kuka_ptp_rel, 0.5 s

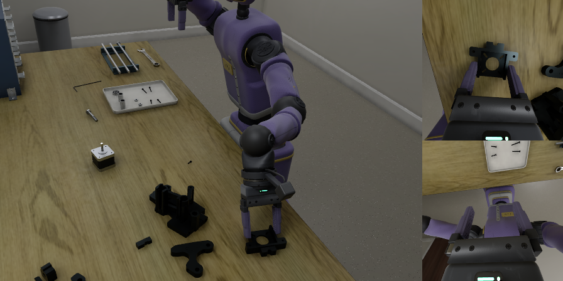R joints 145 5 -77 70 -54 115 -102, 326 32 255, 0 0 -100, 0 -100 0, 68. L joints 70 71 -26 50 -141 84 46, 363 607 24, 10 49 -86, 98 -20 0, 52. Torso joints 127. Camera 730 1056 621, -38 -73 -57, -90 43 6

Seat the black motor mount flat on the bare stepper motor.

L: PTP_REL {A1 -12.07, A2 7.10, A3 2.68, A4 20.52, A5 8.37, A6 6.93, A7 13.95}
L: GRIP(42.4)
